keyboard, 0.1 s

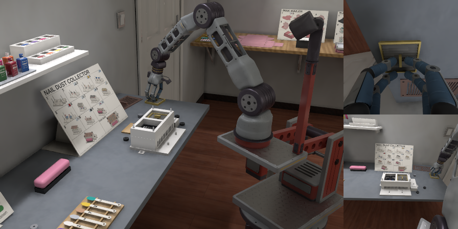R -104 722 1878, -18 98 10, -48 0 -88, 15, tips 18 -16 146, 18 16 146, -18 15 146, -18 -15 147. Base. Camera 1530, 0 40 92, 100 0 0

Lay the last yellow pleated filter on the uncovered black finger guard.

> x8 ring 0 2 0
